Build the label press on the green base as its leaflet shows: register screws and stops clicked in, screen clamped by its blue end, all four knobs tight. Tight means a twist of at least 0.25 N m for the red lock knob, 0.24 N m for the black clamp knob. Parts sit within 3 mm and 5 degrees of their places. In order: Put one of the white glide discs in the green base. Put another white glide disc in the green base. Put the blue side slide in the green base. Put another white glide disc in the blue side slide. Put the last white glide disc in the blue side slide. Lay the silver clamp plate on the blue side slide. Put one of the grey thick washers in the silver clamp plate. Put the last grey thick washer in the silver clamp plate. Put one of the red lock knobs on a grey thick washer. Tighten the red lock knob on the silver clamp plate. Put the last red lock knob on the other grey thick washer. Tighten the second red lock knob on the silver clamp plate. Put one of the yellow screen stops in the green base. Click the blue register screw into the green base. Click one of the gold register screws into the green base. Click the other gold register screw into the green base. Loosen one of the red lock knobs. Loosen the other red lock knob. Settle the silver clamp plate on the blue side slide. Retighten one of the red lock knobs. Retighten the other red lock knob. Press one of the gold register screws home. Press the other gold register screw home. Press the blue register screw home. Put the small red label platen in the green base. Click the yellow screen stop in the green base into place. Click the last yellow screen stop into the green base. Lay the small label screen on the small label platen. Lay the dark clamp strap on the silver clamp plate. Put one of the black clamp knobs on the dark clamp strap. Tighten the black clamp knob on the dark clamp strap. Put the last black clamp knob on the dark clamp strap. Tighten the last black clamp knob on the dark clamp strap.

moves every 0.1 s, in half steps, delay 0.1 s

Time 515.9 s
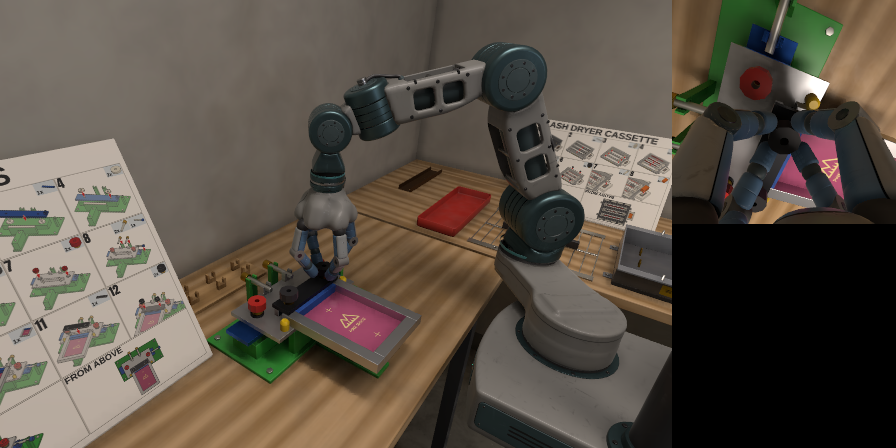C526 R498606421500600500551500414027t500478658i523500657m500523658r477500658e566519426

R501500498500588500500
R500498500500608500500t500511495i485500493r517500492
R500498500500610500500t500512494i483500491m500482491r520500490
R500500500500610500500t500514493i480500490m500480489r522500489
R500500500500610500500m500479489
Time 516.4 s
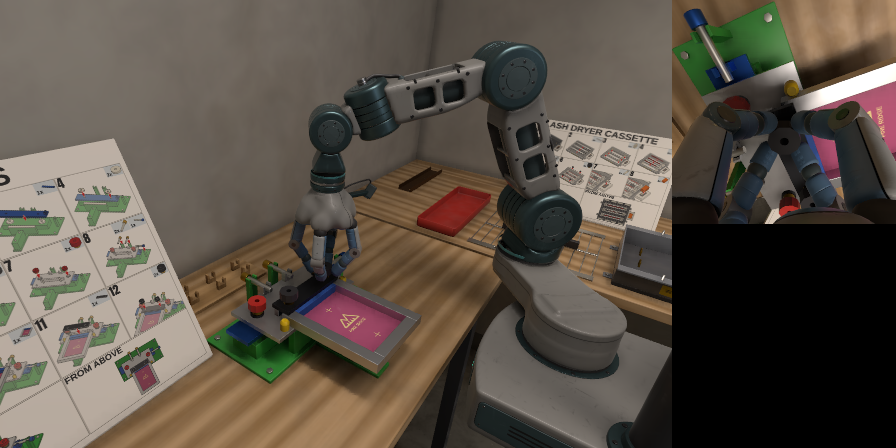C526 R498607421500600500470500404026t500478657i523500657m500523657r477500658e566518426

R500498500500612500500
R500498500500612500500r522500488
R500498500500610500500
R500498500500610500500e501510503
R500498500500612500500
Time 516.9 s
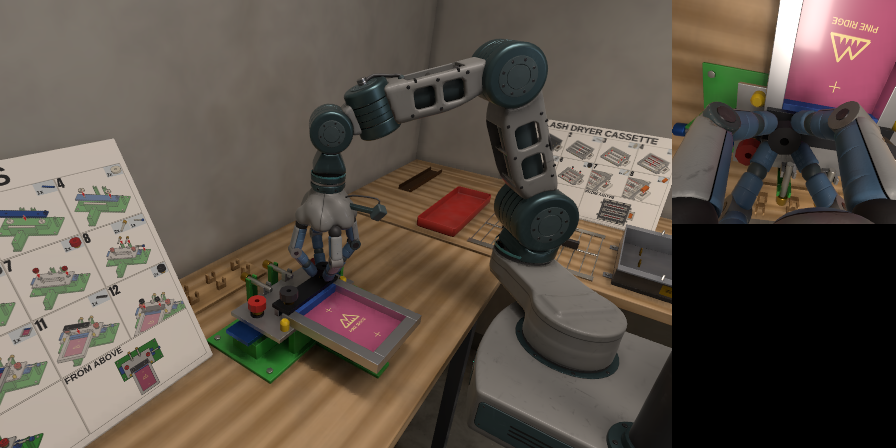C526 R498607421500600500403500476026t500478657i523500657m500523657r478500658e566517426

R500498500500612500500
R500500500500610500500
R500498500500610500500
R500498500500612500500
R500498500500612500500e502504501
